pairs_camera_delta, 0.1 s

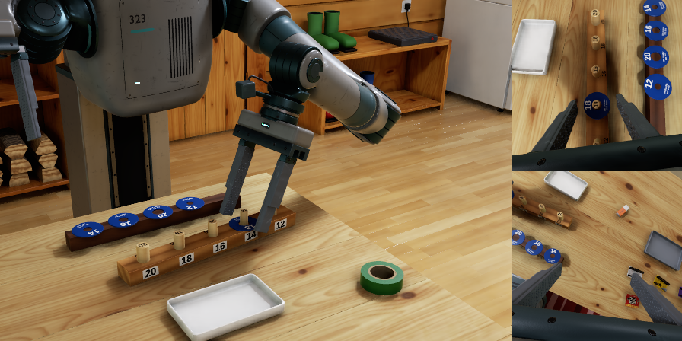R -379 -47 929, 21 98 2, -64 15 -75, 128. L -18 75 1072, -32 94 7, -70 -29 65, 72. Camera 534, 1 -92 -40

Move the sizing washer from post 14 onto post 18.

R: position x=+0 y=+0 z=+0 rotation rx=-0.1 ry=+0.0 rz=+0.0 | L: position x=+0 y=+9 z=+4
